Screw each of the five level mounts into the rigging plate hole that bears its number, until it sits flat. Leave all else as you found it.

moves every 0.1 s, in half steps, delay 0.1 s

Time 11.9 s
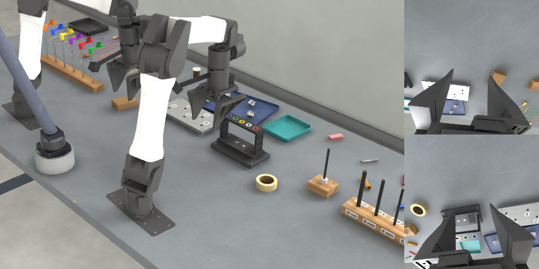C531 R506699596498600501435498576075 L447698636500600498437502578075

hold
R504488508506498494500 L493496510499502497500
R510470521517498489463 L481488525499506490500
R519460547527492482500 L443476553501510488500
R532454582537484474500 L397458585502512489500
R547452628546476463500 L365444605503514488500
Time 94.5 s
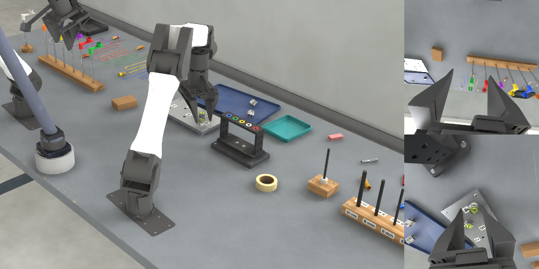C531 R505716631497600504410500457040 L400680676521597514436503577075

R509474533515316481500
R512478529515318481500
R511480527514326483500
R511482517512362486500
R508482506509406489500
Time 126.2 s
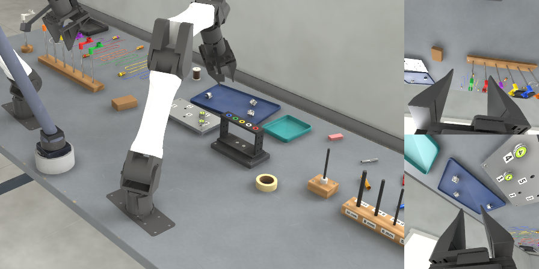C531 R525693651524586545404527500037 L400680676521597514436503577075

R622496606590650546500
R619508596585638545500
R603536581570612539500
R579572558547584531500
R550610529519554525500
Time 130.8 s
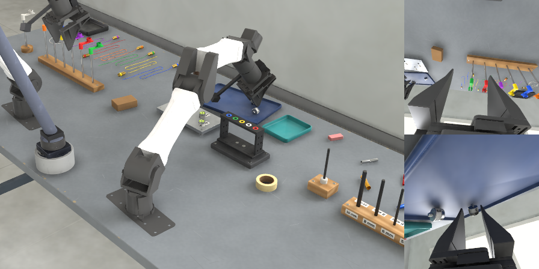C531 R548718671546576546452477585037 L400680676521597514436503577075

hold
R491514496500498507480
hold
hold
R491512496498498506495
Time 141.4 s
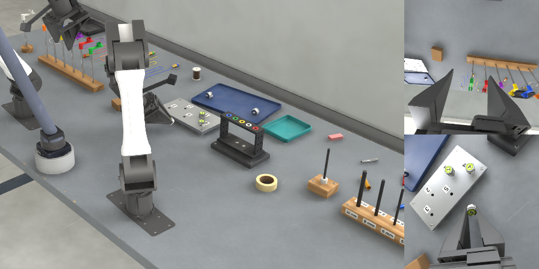C531 R482717631548586515507513401019 L400680676521597514436503577075

R511488541465462578500
R514492541472462578500
R515500539480464573500
R514514529484470559500
R514522519487478544500
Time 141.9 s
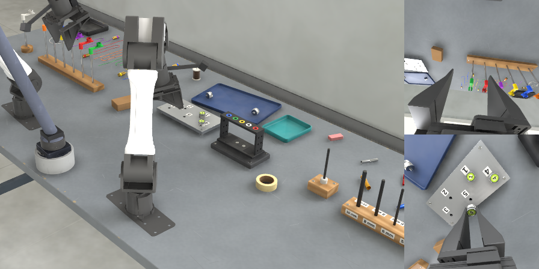C531 R490710642510599512518510402019 L400680676521597514436503577075

R504526508487486530500
R497526501
R492522497
hold
hold
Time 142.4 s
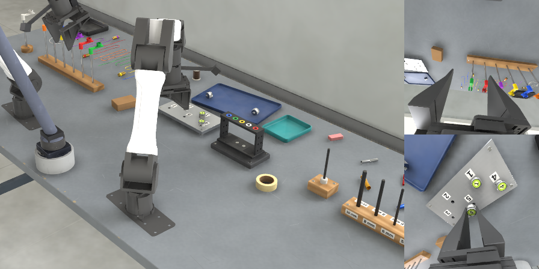C531 R493712644496600509522509403019 L400680676521597514436503577075

R494510501497498505500
R496510502
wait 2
R497516501495498504500
R497522498
R497528498492498504500
R496532495489498505500
R496538495
R496538495489498505500
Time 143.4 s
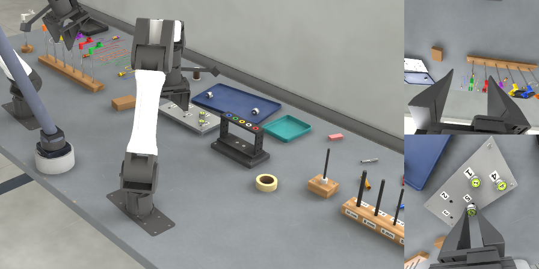C531 R492714643496600507522508403019 L400680676521597514436503577075

R498534496489498505500
R497532493489498505500
R497536491488498504500
R498536489488500504500
R498536489
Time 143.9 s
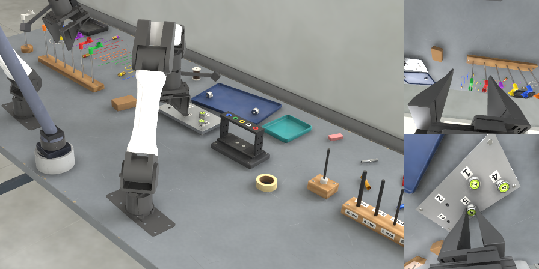C531 R492717643495600504523505403019 L400680676521597514436503577075

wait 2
R491528484489544505500
R484522480488590507500
R482520476484632509500
R483520474482660509500
R487520477482676509500
R490518479481684507500
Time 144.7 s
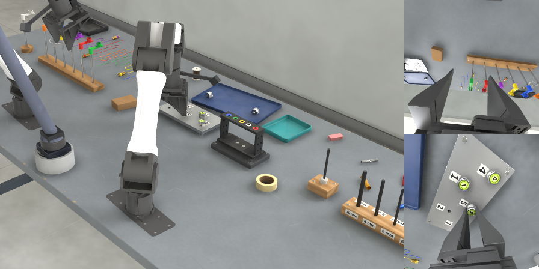C531 R491717643494600505482504402019 L400680676521597514436503577075

R492518483482688505500
R496518488484690502500
R496518492486692503500
R496516499491690503500
R498512511496692507500
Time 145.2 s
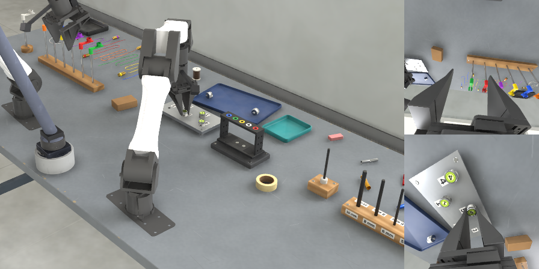C531 R491717643496600506407499463019 L400680676521597514436503577075

R501504520501690506500
R504496527504690508500
R508488532506690509500
R512486532509692508500
R514484533509692508500
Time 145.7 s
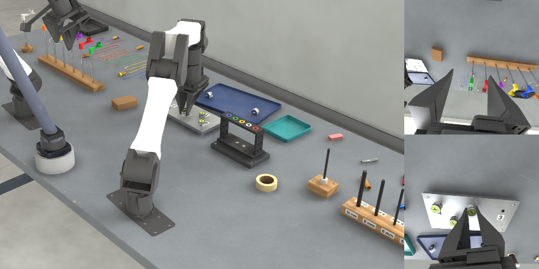C531 R492717644499600507421494561019 L400680676521597514436503577075

R519484532509694508500
R522482532509694508500
R524480528510694507500
R525480524510686507500
R516482513508644503500
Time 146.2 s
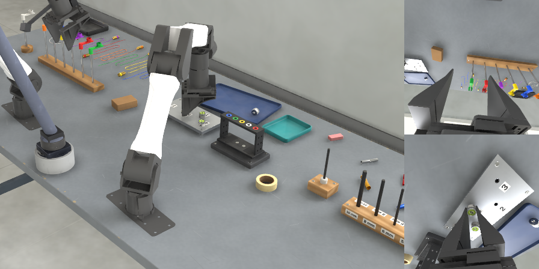C531 R492716644500600505513495599019 L400680676521597514436503577075

R504484505506598502521
R503484502
hold
hold
R505478511509502494500
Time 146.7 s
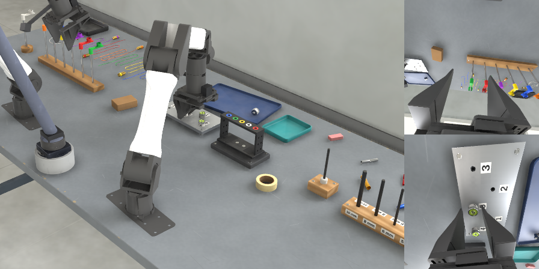C531 R492717643499600503566499575040 L400680676521597514436503577075

R501488496502460497500
R497500479497412501500
R494498477499370502500
R492500480501340506500
R490510479499324504500
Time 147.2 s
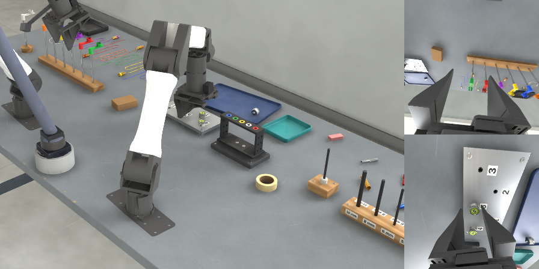C531 R492716643499600504548496587040 L400680676521597514436503577075

R488514475497314505500
R491514474498310503500
R493510478499306502500
R492510483500306500500
R491512489500304500500
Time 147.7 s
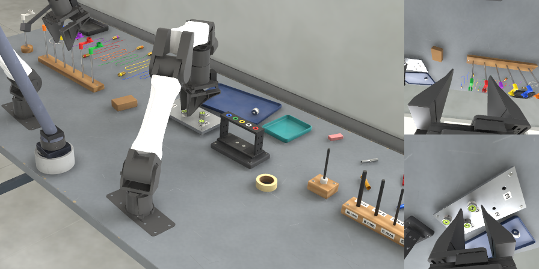C531 R492715644498600507455493589040 L400680676521597514436503577075

R494514494499304497500
R499514502502304494500
R504500508506304487500
R508484517514306483500
R508480520515306481500
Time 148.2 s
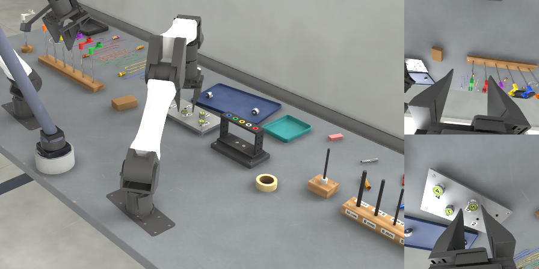C531 R492715645497600507400497503040 L400680676521597514436503577075

R507472526519304482500
R505458539526304483500
R503460543526304486500
R501468539523304484500
R501478532519312486500
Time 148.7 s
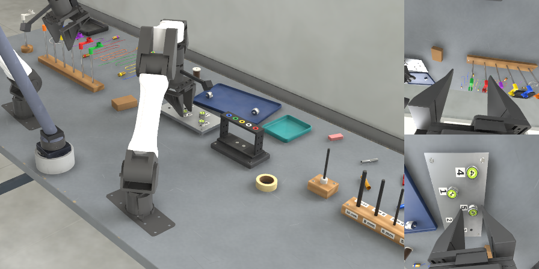C531 R492716643496600505449502414040 L400680676521597514436503577075

R501484517515352488500
R500482507512400493500
R500480507
R502476511
hold
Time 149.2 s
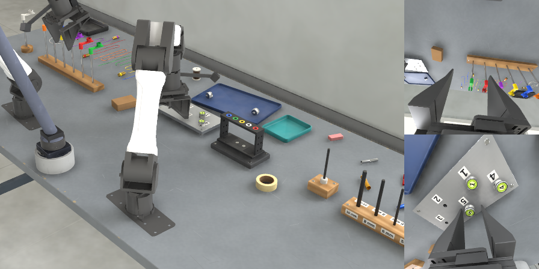C531 R492717642496600503524504403040 L400680676521597514436503577075

hold
R505476511512496501477
hold
R506476506510498499500
hold
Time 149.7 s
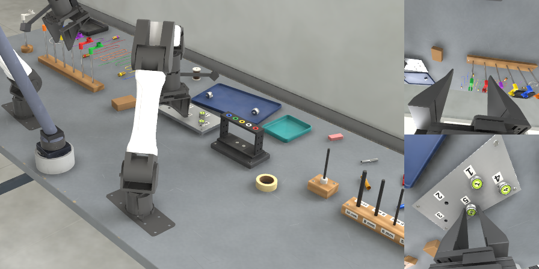C531 R492717643496600504531505405019 L400680676521597514436503577075

R506476506510498499496
hold
R502478504507506500500
R493492493497544505500
R482506481486590507500
R478510478482632509500
R480508479477662509500
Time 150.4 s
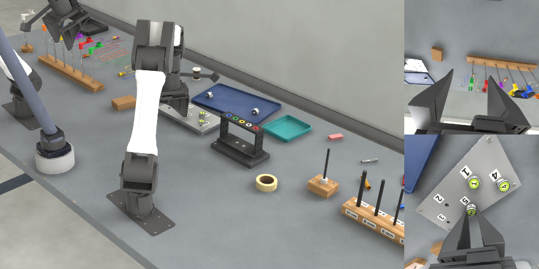C531 R491717643495600504515504401019 L400680676521597514436503577075

R484508480478678507500
R488506482481686507500
R489504488482688505500
R484504494484690506500
R486504503487692508500
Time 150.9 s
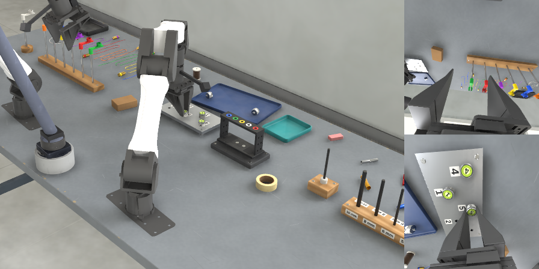C531 R491718643494600503427497432019 L400680676521597514436503577075

R487502508490692508500
R494486520499692509500
R503472531507694507500
R509470537511694505500
R515470542512696503500
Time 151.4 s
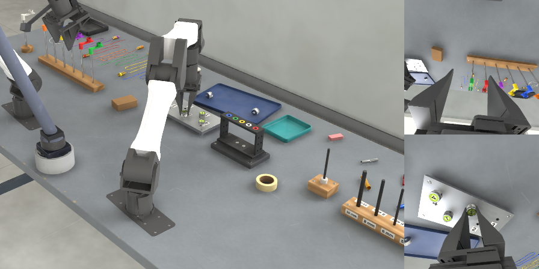C531 R492717644495600505405494530019 L400680676521597514436503577075

R519472539512696503500
R521472541514696504500
R525472538514696504500
R529472536514698504500
R530474534512698503500
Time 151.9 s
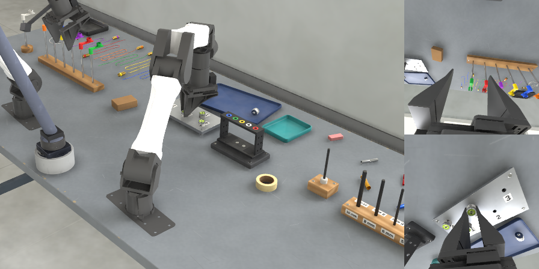C531 R492717644497600505480495598019 L400680676521597514436503577075

R529474529512690503500
R517478518509648501500
R506480509508602498521
R504482508508560496500
hold
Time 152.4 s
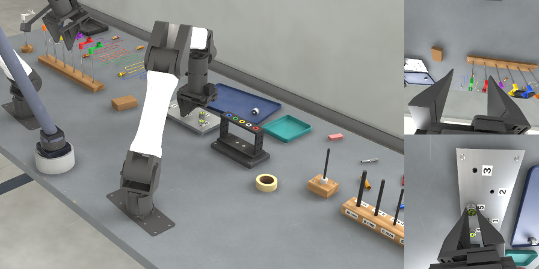C531 R492717644498600505562497579030 L400680676521597514436503577075

R505480511
R503478509509502494500
R494488494504458498500
R487496477498412503500
R488496475498368503500
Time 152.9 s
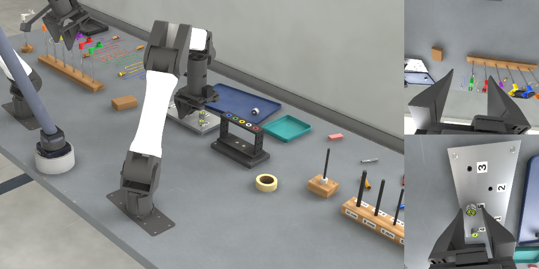C531 R492717643498600505564497576040 L400680676521597514436503577075

R490496479499340504500
R489504481499324504500
R486512474495314504500
R487512472495310504500
R491510477496308502500
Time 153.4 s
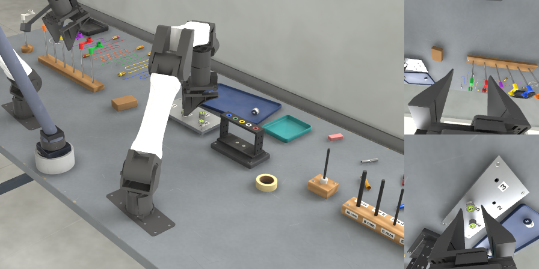C531 R492715644498600507484493599040 L400680676521597514436503577075

R489510483500304500500
R489510491502304497500
R496502495503304492500
R503490502506304487500
R511484509508306481500
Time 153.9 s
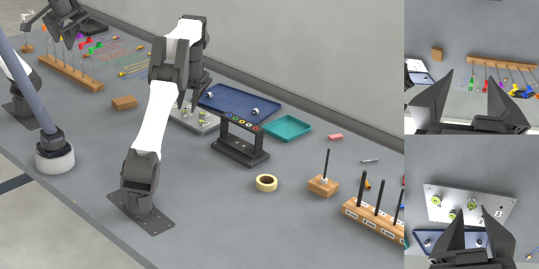C531 R492714646497600508406494535040 L400680676521597514436503577075

R513486516510306478500
R512486515511306476500
R512478522516304477500
R510464536523304480500
R510460543525304481500
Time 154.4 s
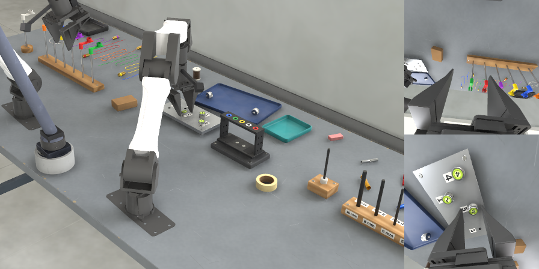C531 R491717643496600502424498435040 L400680676521597514436503577075

R510468543522304481500
R509476533518312481500
R511484517513352484500
R509484501509400489500
R509478504
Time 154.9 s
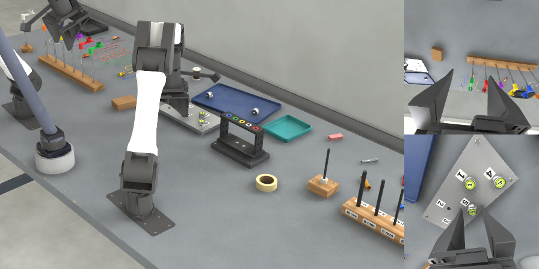C531 R492717643496600503513504401040 L400680676521597514436503577075

hold
hold
R514474512
R513474509511494495477
hold
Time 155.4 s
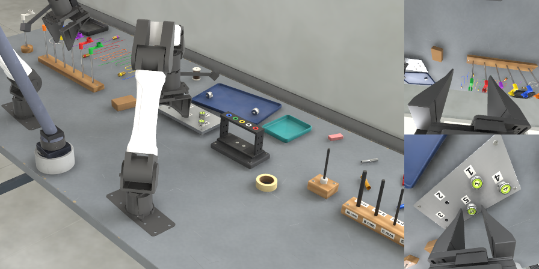C531 R492717643496600504530505405040 L400680676521597514436503577075

hold
R512474508511498495495
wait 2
R509476504508506496500
R498492489497544501500
R485506476487590506500
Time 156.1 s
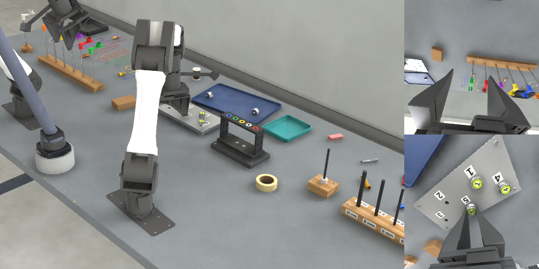C531 R492717643496600504531505405019 L400680676521597514436503577075

R479510474482634509500
R481508475479664510500
R484506477479680510500
R487506479480686508500
R487504484480690508500
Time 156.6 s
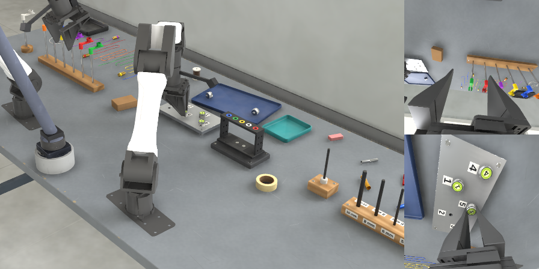C531 R491717643494600503461500408019 L400680676521597514436503577075

R484504492483692508500
R486504500486692507500
R490502508490694508500
R497488519499694509500
R504472529508694506500
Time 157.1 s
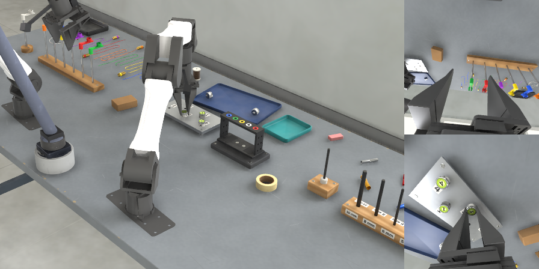C531 R491717643495600504401495488019 L400680676521597514436503577075

R510470536511694505500
R515470539511696505500
R518472538512696503500
R522474539514696504500
R525474538514696504500
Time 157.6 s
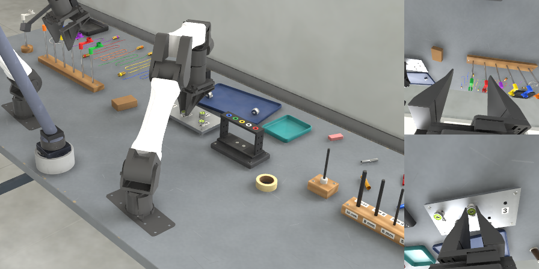C531 R492717644497600505442494581019 L400680676521597514436503577075

R529474536514698504500
R530474534511698505500
R529474529509690504500
R519476518509650501500
R509480508508602498521
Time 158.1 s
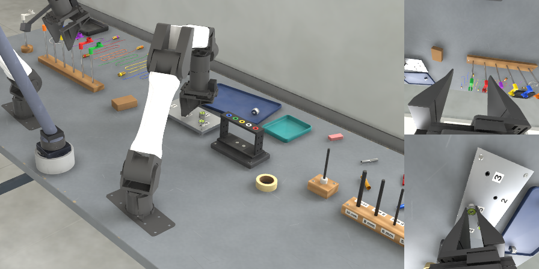C531 R493716644498600505541497591019 L400680676521597514436503577075

R507480504
hold
hold
R506480509507502493500
R501490496502460497500
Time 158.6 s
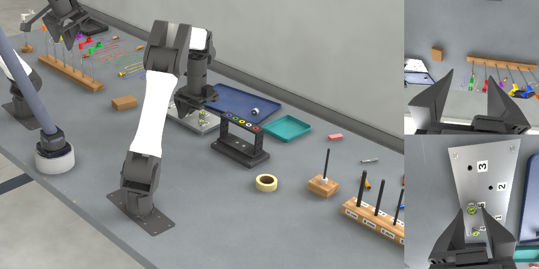C531 R493717643499600505568498573040 L400680676521597514436503577075

R493500481496412502500
R493500478498368503500
R493502481499340504500
R489512476497324505500
R486514471495316504500
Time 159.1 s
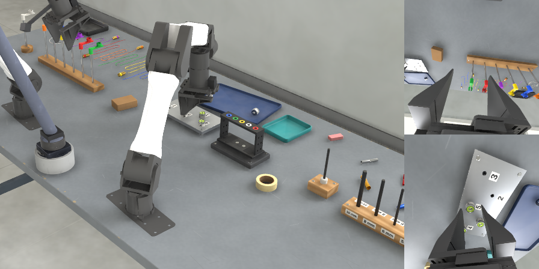C531 R492715644498600507524493597040 L400680676521597514436503577075

R487510472495310504500
R489506476497308501500
R490508486501306498500
R491512492502304497500
R496504495503306492500
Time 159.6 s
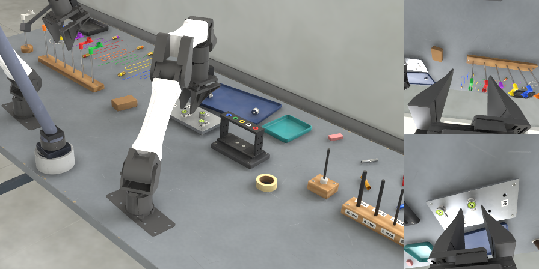C531 R493714645497600508429493570040 L400680676521597514436503577075

R503496499503306488500
R507488507507306483500
R511486517510306478500
R509486518513306477500
R509476526516306479500
